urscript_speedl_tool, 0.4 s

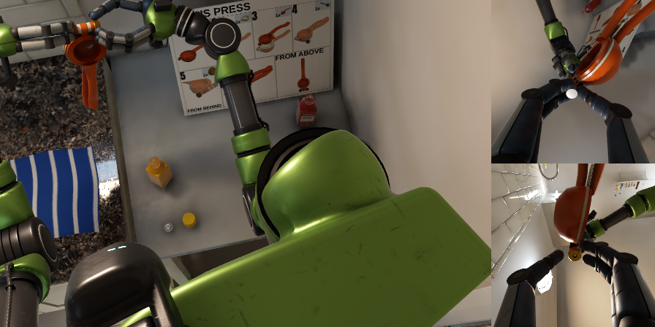R -273 865 581, -91 -27 -33, 33 3 -94, 27, tips 0 -23 145, 12 21 147, -12 21 147. L -330 846 555, 88 30 36, -47 67 58, 5, tips 0 13 144, 12 -7 146, -12 -10 146. Base. Camera 1347, 0 94 33, 100 0 0

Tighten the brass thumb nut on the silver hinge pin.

speedl(in_tool([-0.004, 0.003, -0.001, 0.01, -0.01, 0.02]), a=5) # right
rq_move(223) # right
set_thumb([0.000, 0.015, -0.002]) # right
set_index([0.000, -0.020, 0.000]) # right
set_middle([0.000, -0.018, 0.000]) # right
speedl(in_tool([0.001, 0.002, 0.001, 0.00, -0.01, 0.02]), a=5) # left
rq_move(255) # left
set_thumb([0.000, 0.000, 0.000]) # left
set_index([0.000, 0.000, 0.000]) # left
set_middle([0.000, 0.000, 0.000]) # left
set_base([0.000, 0.000, 0.000])
